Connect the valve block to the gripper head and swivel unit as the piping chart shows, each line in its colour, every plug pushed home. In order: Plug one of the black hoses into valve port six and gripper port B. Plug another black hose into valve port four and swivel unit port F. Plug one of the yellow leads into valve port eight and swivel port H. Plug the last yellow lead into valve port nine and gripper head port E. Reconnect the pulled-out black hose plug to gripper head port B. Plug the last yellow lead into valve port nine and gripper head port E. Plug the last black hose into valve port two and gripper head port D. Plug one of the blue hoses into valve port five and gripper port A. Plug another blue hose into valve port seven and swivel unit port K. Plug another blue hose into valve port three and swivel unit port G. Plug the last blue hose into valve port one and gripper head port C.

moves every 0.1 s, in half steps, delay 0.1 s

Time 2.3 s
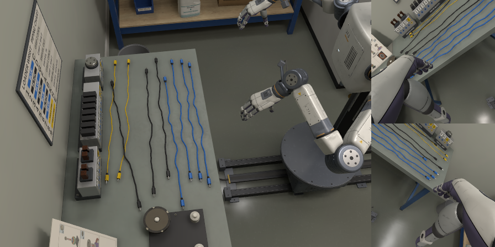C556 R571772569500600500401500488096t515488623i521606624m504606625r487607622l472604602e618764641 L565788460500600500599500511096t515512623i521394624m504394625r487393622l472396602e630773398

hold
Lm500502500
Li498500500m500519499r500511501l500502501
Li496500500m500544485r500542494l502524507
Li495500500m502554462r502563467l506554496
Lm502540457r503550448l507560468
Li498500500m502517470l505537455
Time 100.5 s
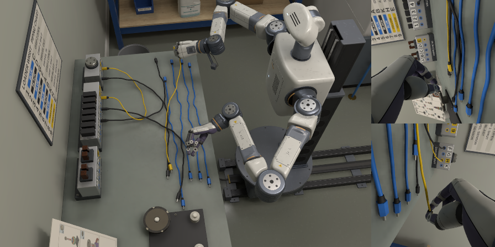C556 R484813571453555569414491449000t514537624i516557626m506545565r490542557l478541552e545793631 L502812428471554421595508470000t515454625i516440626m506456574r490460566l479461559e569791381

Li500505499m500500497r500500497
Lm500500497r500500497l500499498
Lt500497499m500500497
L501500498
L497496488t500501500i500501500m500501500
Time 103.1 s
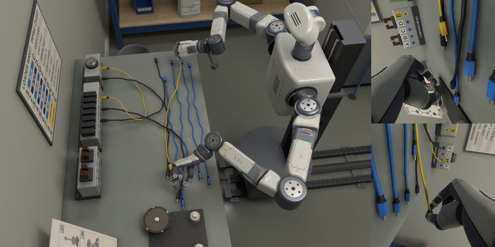C556 R485812571453554570414491449000t514537624i516557626m506544566r490542558l478541553e545793630 L488820394481555418596494473002t515466623i516441624m507456573r490460565l479461558e584789374

L500540500t500496499m500500497r500500497l501499497
L500524500t499507502i499493502m500500503r500499503l500500503
L502518500t500510503i498490503m500501503r500500502l500501503
Lt502511504i498490503
Lt503509503i499496502m500500502r499500501l500500501
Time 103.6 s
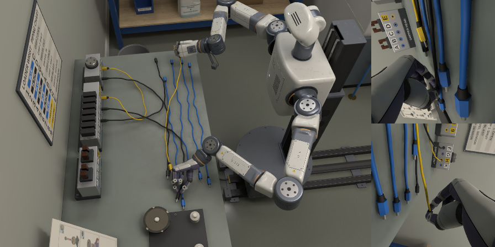C556 R485812571453554570414491449000t514537624i516557626m506544566r490542558l478541553e545793631 L488829394482554418596492473000t513464623i516441624m507457573r491460565l479461558e583792374

hold
Lt505506502
hold
L501508496t505500501i501503500
Lt503494500i501507500
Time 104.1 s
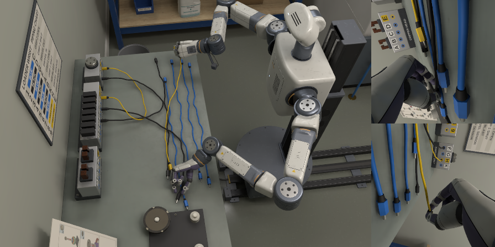C556 R485812571453554570414491449000t514537624i516557626m506544566r490542558l478541553e545793631 L488829394482554418596492473006t513469625i515438626m507457575r490460566l479461559e583792374

Lt503492499i501508499
Lt502492499i501509499
Lt503492499i501508499
Lt503495499i501504499
Lt504490497i502510497m500500498r500500499l500500499
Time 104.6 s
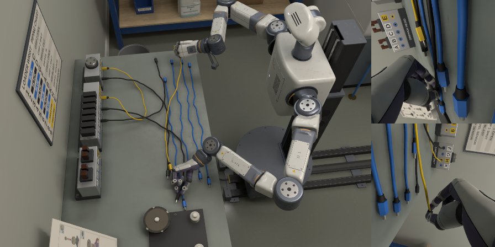C556 R485812571453554570414491449000t514537624i516557626m506544566r490542558l478541553e545793631 L488829394482554418596492474000t512465625i516445627m507457575r490460566l479461559e583792374

Lt504485496i502514495m500500497r500500497l500500497
Lt504484495i502515494m500500497l501500497
Lm500500497r500500497
L500506498i503515495m500500497r500500497l501499498
L500502498m500500497l501500498
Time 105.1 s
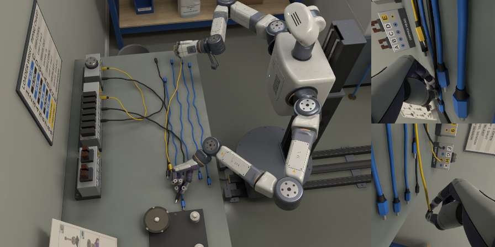C556 R485812571453554570414491449000t514537624i516557626m506544566r490542558l478541553e545793631 L488829394482554418596492473000t512463625i516445626m507457571r490460562l479461556e583792374

L500496498m500500497r500500497l500500498
L500488500m500500497r500499497l500500498
L500476502
L499464504t503488497i500512496m500500497r500499498l500499498
L499454506t503491498i500508497r500499499
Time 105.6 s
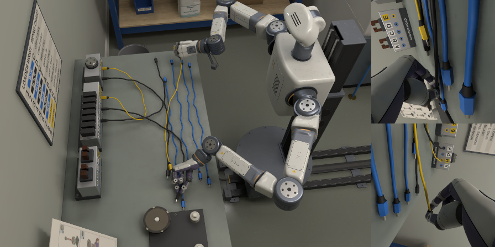C556 R485812571453554570414491449000t514537624i516557626m506544566r490542558l478541553e545793631 L488826394482555418596491473000t512464625i518446627m507457566r490460558l479460553e583791374

L498450511m500499499r500498500l500499500
L498450511m500499501
L498450511i501507498r500500501l500500501
L500456508t503488497m500500502r500500501
L500466508e492484502
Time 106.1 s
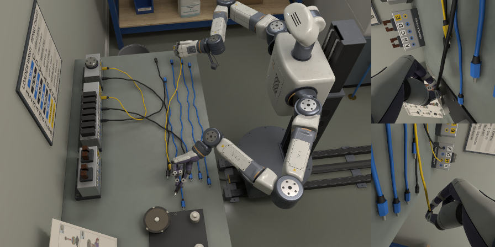C556 R485812571453554570414491449000t514537624i516557626m506544566r490542558l478541553e545793631 L488814396482555418596492473000t512466625i517447626m507456565r490458558l478459553e581788375

L499480504
hold
hold
hold
B502500500
B512500500
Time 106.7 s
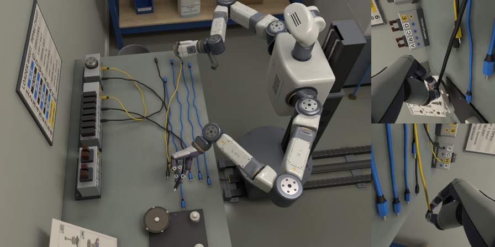C556 R485812571453554570414491449000t514537624i516557626m506544566r490542558l478541553e545793631 L488809397482555418596491473000t512465625i517446626m507456567r490458559l478460553e580786375

B528500500
B541500501
B545500501
B538500500
B523500500
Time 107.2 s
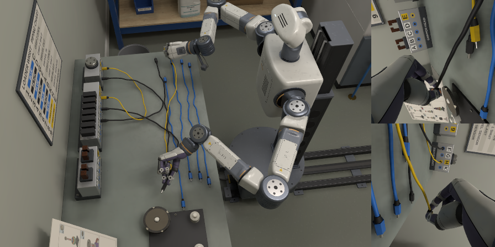C556 R470813569453555569414491449000t514537624i516557626m506544566r490542558l478541553e531793629 L473810395482555418596491474000t512465625i517446626m507456567r490458559l478460553e566786373

hold
hold
hold
hold
hold
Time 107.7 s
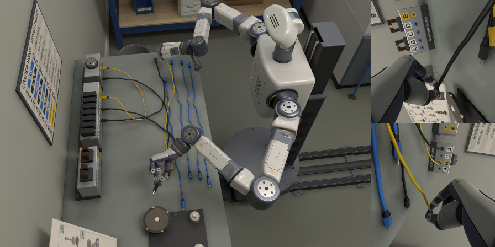C556 R465812568453554569414491449000t514537624i516557626m506544566r490542558l478541553e525793628 L469809395482555418596492474000t512465625i517446626m507456567r490458559l478460553e560786373

hold
hold
hold
hold
hold
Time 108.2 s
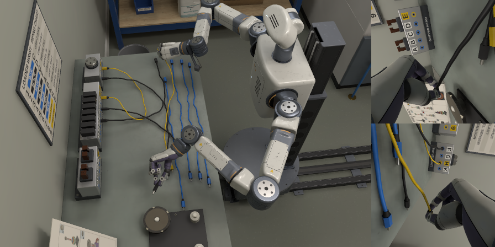C556 R465812568453554569414491449000t514537624i516557626m506544566r490542558l478541553e525793628 L468809395482555418596492474000t512465625i517446626m507456567r490458559l478460553e560786373

hold
hold
R492498492500494500500 L494498493500506500500
R483496481500488498500 L487496487502512500500
R471492466501478498500 L476496477504522499500
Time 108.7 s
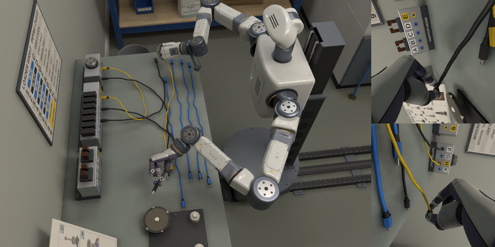C556 R464812568452554569415491448000t514537624i516557626m506544566r490542558l478541553e525793628 L468809395481555418596491472000t512465625i517446626m507456567r490458559l478460553e561786373

R460488452501470496500 L464494471504530499500
R453486439501466496500 L460494470504536499500i501509497l501500501
R450486430501462496500t500508498i501492498r500500501l500500501 L457492473504538499500t503487497i501510497m500500499l501500500
R454486420501462496500t500509497i501491497m500500499r501500500l501500500 L457492482506540501500t503486496i501511496r500500499
R455486414499462496500t501510497i502490497m500500498r500500499l500500499e468492471 L456490488506540501500t504484496i502512496m500499498r500499498l500499498
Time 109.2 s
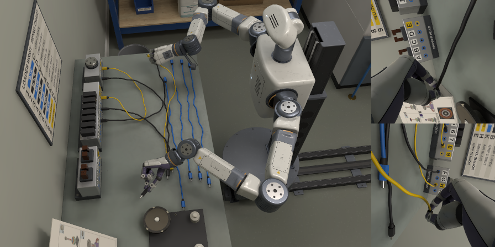C556 R453809554438556555431495428000t514537624i516557626m506544566r490542559l478541553e521792624 L458808388462557427585491448000t512465626i517447626m507456567r490458559l479460553e567785370

R458486409499462496500t502511497i502489496r500501498l500501498e465488463 L457492494504538501500t504484495i502514495m500499498
R459488405501462496500t503512496i502488495m500501498 L457492500504538501500t504483495i503516495m500500498r499499498
R464492400501462496500t503513496m500501498r500501498 L459496508506538499500m500500498
R465494397499464496500 L460496512506538499500
R469496396500466498500l500500499 L463498517504536501500
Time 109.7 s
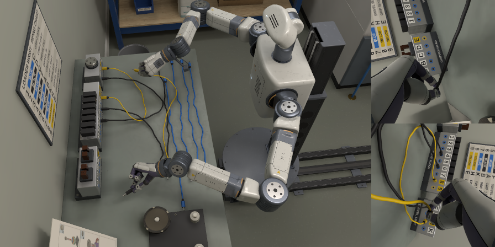C556 R442806530426558533458498409000t513537624i516556625m506545564r490543557l478542552e511790613 L446806388441561447563494423000t513464626i518447626m507455564r490457556l478459551e566784371

R473498395500466498500 L466498520504534501500t503484495i500513495l500500499
R479500394501466496500e464488435 L469500526504534499500t503488497i499509497
R481500394501466496500e468488436 L470500528504532499500t503489497i500508497m500500502r500501501l501500501
R483500393500468498500e468486427 L472500529502532501500m500501503r500501502l501501502
R485500395500470498500e472490426 L472500531502532501500
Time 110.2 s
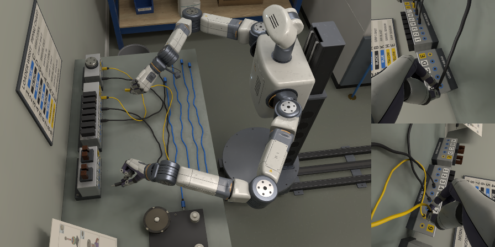C556 R435806502421561511486500401000t513537624i516556625m506545563r490543556l478542551e501788597 L437806395428562470537497407000t512465626i516447626m507455563r490457556l478459551e557786374

R486502398501470496500 L475502533504530499500r500500502l500500502
R484502407501472496500 L474506529504526499500
R481508430500480498500 L475516522502520500500
R481510453498488500500 L475522514500514500500
R482512477 L479522507
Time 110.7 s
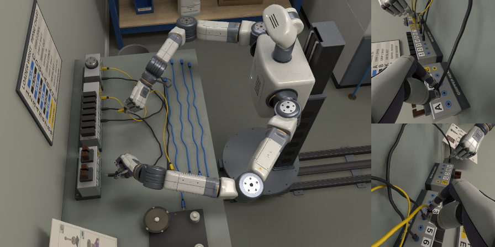C556 R431807476423563492510500401000t513537624i516556625m506545563r490543556l478542551e495786579 L430807403423563490513500401000t512466626i517448626m507456566r490458559l478459554e547789380

R488510493500498500500t503510497i501492498 L485518499
R494506499t503507498i500495499m500499501r500500501l501500501 L493510497
Rm500499502r500499502l501499502
Ri501494498m500499503
Rr500499502l501499502
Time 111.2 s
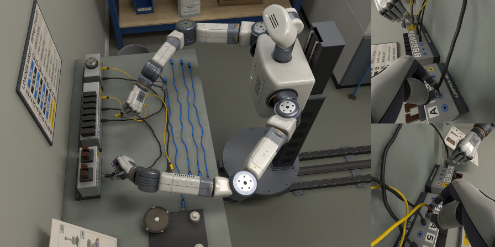C556 R428809473423563490513500401000t514537624i516557626m506544564r490543557l478541552e495787575 L427811403423563492510500401000t512466626i517448626m507456566r490458559l478459554e543791382

hold
hold
L499508502501496504500
L496516507499490506500e512500491
L494522510500486508500e518506490
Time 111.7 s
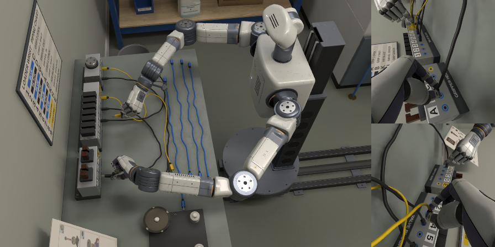C556 R428809473423563490513500401000t514537624i516557626m506544566r490542559l479540554e495787575 L426811404422562491511500401000t512466626i517448626m507456566r490458559l478459554e544791382

L494522508498484511500e514508490
L491516506
L490508502499496504500
L491500498500498502500
L495500495
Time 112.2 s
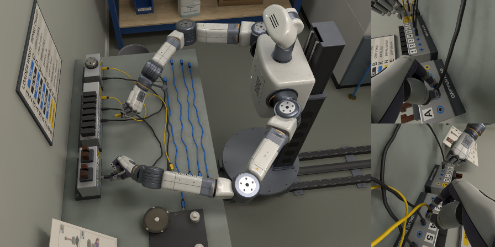C556 R428808473423563490513500401000t514537624i516557626m506544566r490542559l479540554e495787575 L424816405420557483521500402000t512466626i517448626m507456566r490458559l478459554e546793381

L494500493
L495500495
L495500497492502502500
L498502500485506506500
L499504502478508511500
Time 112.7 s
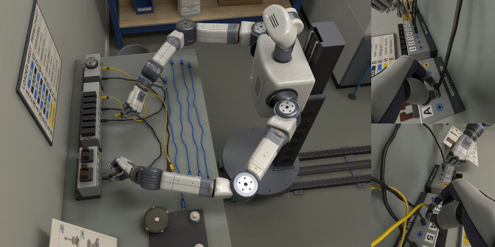C556 R428809473423563490513500401000t514537624i516557626m506544566r490542559l479540554e495787575 L423816404419556482521499402000t512466626i517448626m507456566r490458559l478459554e545793382

L500506502473510515500
L501506504468510514500t503486496i501508497m500500501
L499506504468510514500t503485496i501509497
L499504502468510514500t503486497i501508498
L500506500470512513500t503485496i501509497
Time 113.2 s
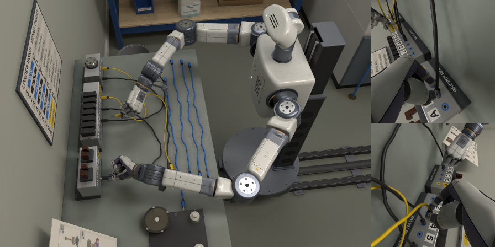C556 R428809473423563490513500401000t514537624i516557626m506544566r490542559l479540554e495787575 L423816404412542477514477404000t512466626i517448626m507456566r490458559l478459554e547793381

L500506500476510512500t503484496i502511497m500500499r500500499l501500499
L498506500480508511500t503483495i502513495m500499498r500500498l501500498
Lt503482495i503515495m500499497
Lt503484495i502513495r500499498l500499498
L498500500500500500500t503483495i502515495
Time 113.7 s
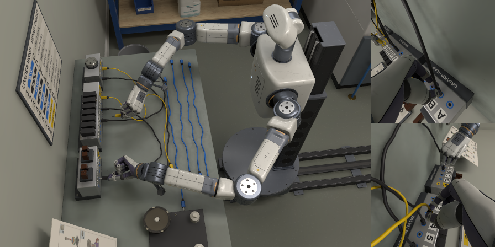C556 R428808473423563490513500401000t514537624i516557626m506544566r490542559l479540554e495787575 L423817404407528477511460409000t513464626i516446626m507455565r490458558l479459552e548794380

Lt503482494i502516494m500500499
Lt503480494r500500499
hold
hold
L496498501
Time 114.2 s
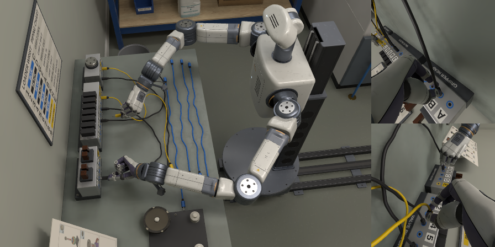C556 R428809473423563490513500401000t514537624i516557626m506544566r490542559l479540554e495787575 L423817404407528476511459409000t514464626i517446626m507455563r490457556l478458551e548794380

L496498499
L492498500
L489500498e491494504
L485500499
L483500498
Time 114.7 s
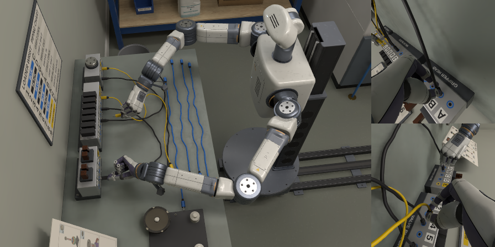C556 R429808473423563490513500401000t514537624i516557626m506544566r490542559l479540554e495787575 L422817404407528477511460409000t514464626i517446627m507455563r490457556l478458551e548794380

L484502500
L481502498
L477504497
L475504498
L475504498
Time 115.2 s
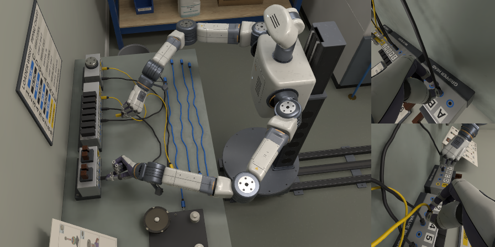C556 R429808473423562490513500401000t514537624i516557626m506544566r490542559l479540554e495787575 L421816404407528476511460409000t514464626i517446627m507455563r490457556l478458551e546794381

L475506498
hold
L484506500t501483495i502515495
L487506499t501482494i502517494
L492504500
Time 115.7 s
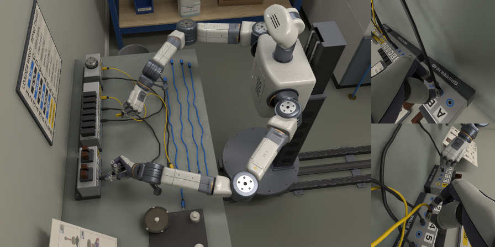C556 R429808473423562490513500401000t514537624i516557626m506544566r490542559l479540554e495787575 L419816404407528476511460409000t515464626i518446626m507455563r490457556l478458551e545794382

L496504499
L500502498
hold
hold
hold
L500502500
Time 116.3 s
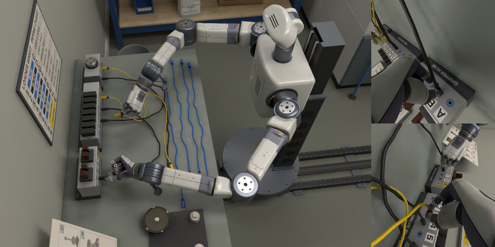C556 R428808473423563490513500401000t514537624i516557626m506544566r490542559l479540554e495787575 L420816404407528477511460409000t514465626i517447626m507455563r490457556l478458551e545794381

L502500500t502486496i502510497m500501502r500501502l500501501
L502496500t501497498i499498499m500501506r500502506l501501503
L504488499t501504498i498489500m499501510l501503506
L506476501t501505499i498487500m499500509r500501507l501502507
L513464501t501506499i499490497
L525456502t500503500i499497499m500500502r500501503
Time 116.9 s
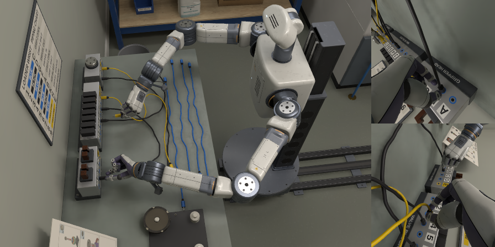C556 R428809473423563490513500401000t514537624i516557626m506544566r490542559l479540554e495787575 L421813404407528477511460409007t515469625i515437626m506456574r490459564l479461558e546793381

L536452504l500500501
L534458504i500501501r500500501
L525468502e520480487
L513484501
L504494501
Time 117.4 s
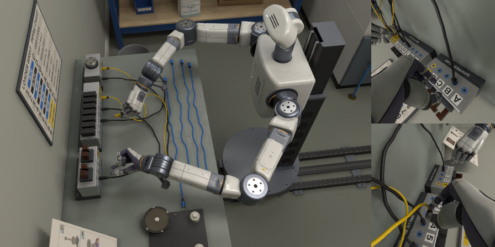C556 R428808473423563490513500401000t514537624i516557626m506544566r490542559l479540554e495787575 L428803405407528476511459409009t515471624i515436626m506456574r490460566l479461559e552788377

hold
hold
L502498501501496498500
L503498503504490493500
L506496507507484488500
L509494510510478483500
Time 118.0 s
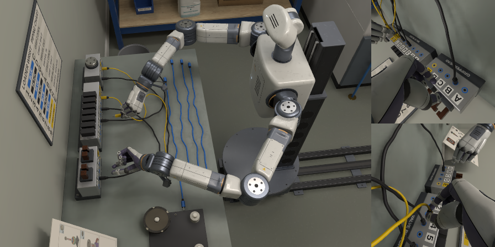C556 R428809473423563490513500401000t514537624i516557626m506544566r490542559l479540554e495787575 L429803405408530474513461409009t515471624i515436626m506456574r490460566l479461559e552787377

L509494512512474481500
L509492512514470480500
Rt501506498m500500501 L511494510516470480500
L511492510518470479500
L511492510518472479500
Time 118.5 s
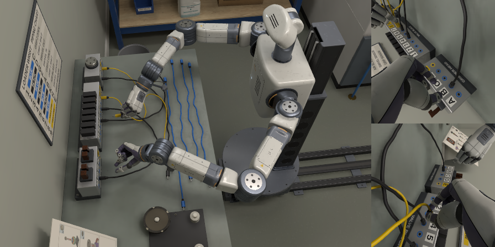C556 R428809473423563490513500401000t514537624i516557626m506544566r490542559l479540554e495787575 L432802407423548459528468410009t515471624i515436626m506456574r490460566l479461559e549782378

L511494510518472479500
L511494510520472481500
L511494510521470483500
L512492509521470485500e490480509
L512492509522472487500
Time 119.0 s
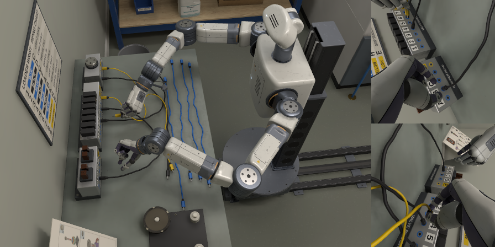C556 R428809473423563490513500401000t514537624i516557626m506544567r490542559l479540554e495787575 L435801409444568452546477414009t515471624i515436626m506456574r490460566l479461559e544779381

L514494509522472489500
L515494511522470491500
L515496511523470493500
L517496510521470495500
L519500510520468497500
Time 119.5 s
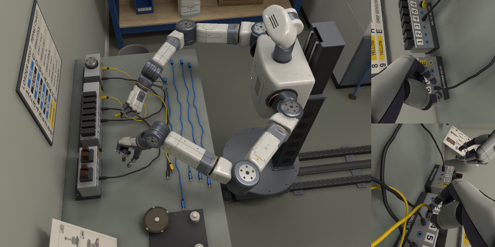C556 R428808473423563490513500401000t514537624i516557626m506544567r490542559l479540554e495787575 L440800412464582455565488425009t515471624i515436626m506456574r490460566l479461559e543776383

L521502511519466502500
L524504513516466507500
L524504515511466510500
L525506517505464511500
L525508517501464512500
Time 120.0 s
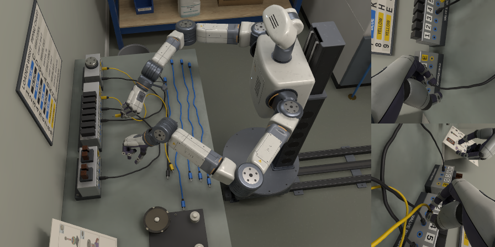C556 R428809473423563490513500401000t514537624i516557626m506544567r490542559l479540554e495787575 L446800415474587459585500447009t515471624i515436626m506456574r490460566l479461559e546777380

L524508515497464513500
L522508515493466514500
L521506518489466513500e482490512
L521506518484466512500e474492519
L519506518482466510500e463494527
